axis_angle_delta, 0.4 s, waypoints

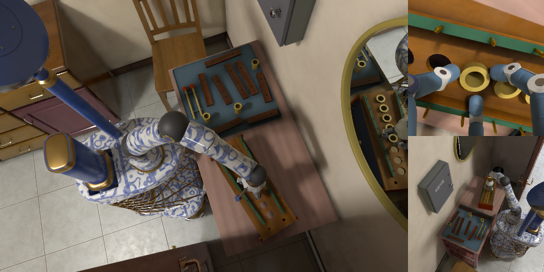R 457 -268 146, -1 3 -100, 0 100 3, 40, tips 0 -29 146, 24 13 146, -24 14 146. Base. Camera 341 -434 1400, -1 33 -94, 95 -29 -11

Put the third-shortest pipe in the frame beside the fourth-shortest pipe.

position: 0.8 3.9 5.4; gripper: 4.9; thumb: 0.0 -0.3 0.0; index: 0.5 0.3 0.0; middle: -0.4 0.2 0.0
base: 0.0 -0.1 0.0
